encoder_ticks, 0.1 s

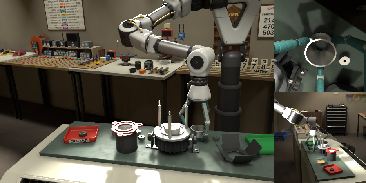R joints 57 54 -86 117 62 -79 -16, 469 -222 877, 0 0 -100, 15 99 0, 54, tips 0 -33 200, 29 17 200, -29 17 200. Torso joints 498. Base. Camera 1385 -335 1364, -94 -12 -32, -11 99 -5
2697,2657,1073,3378,2752,1144,1864,54,0,-33,200,29,17,200,-29,17,200,498,0,0,2048

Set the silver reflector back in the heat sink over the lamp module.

2697,2656,1073,3377,2752,1145,1863,32,0,-20,200,18,10,200,-18,10,200,498,0,0,2048
